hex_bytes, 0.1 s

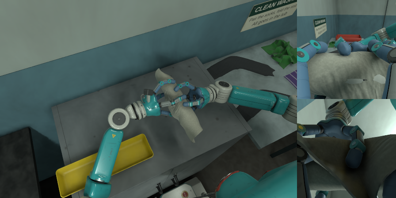R 110 581 334, -87 -30 -39, 49 -67 -56, 73, tips 0 -45 123, 45 0 123, 0 42 123, -42 0 123. L 105 582 363, 90 -1 43, 29 -72 -63, 84, tips 0 50 124, 45 0 123, 0 -47 123, -47 0 123. Camera 771, 1 86 51, 100 -2 0

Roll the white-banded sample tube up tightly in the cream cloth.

8008008008008008008A88008008008008008008008008008008008008008008008008008006658008008007EF80080080080D800800800800
